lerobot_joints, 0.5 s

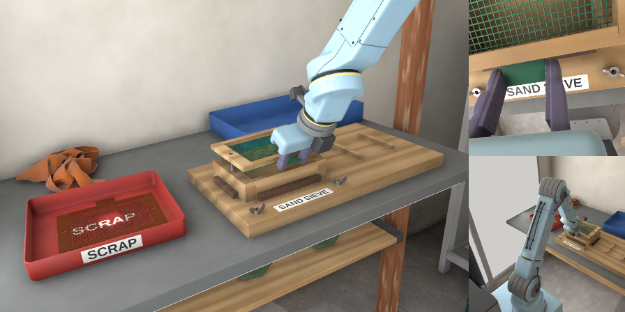R joints -9 32 5 116 -71 11 -105, 591 100 901, 47 0 -88, 1 -100 0, 39. Torso joints 492. Camera 3 541 1230, 82 -41 -40, -48 -88 -7
{"j1.pos": -8.6, "j2.pos": 32.3, "j3.pos": 5.5, "j4.pos": 116.3, "j5.pos": -70.7, "j6.pos": 11.0, "j7.pos": -105.2, "grip.pos": 54, "t1.pos": 491.7}

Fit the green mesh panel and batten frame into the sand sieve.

{"j1.pos": -12.6, "j2.pos": 33.4, "j3.pos": 0.2, "j4.pos": 116.5, "j5.pos": -73.3, "j6.pos": 7.4, "j7.pos": -99.7, "grip.pos": 41, "t1.pos": 491.7}
